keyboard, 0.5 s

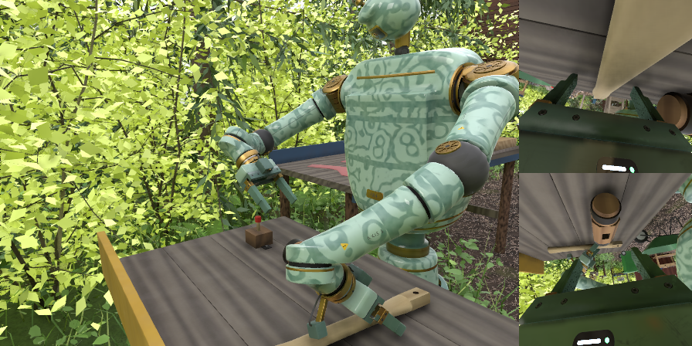R 39 266 849, 52 68 -52, 70 0 71, 88. L 205 414 600, 64 69 33, -46 0 89, 96. Base. Camera 1234, -1 22 98, 100 4 0

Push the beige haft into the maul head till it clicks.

L> x88
